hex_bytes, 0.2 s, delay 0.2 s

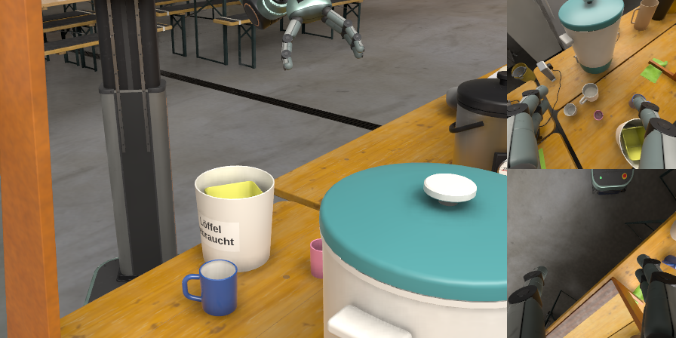R -595 350 1207, 0 100 0, 100 0 6, 126, tips 0 -75 146, 12 74 147, -12 74 147. L 131 293 1200, 21 71 -67, -98 15 -15, 125, tips 0 71 145, 12 -70 146, -12 -71 146. Camera 771, 0 40 91, 100 1 0

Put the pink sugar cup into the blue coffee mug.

8038018FF8008008000008008008008008008008008008007408248B2800800800026800800800800800800800800800
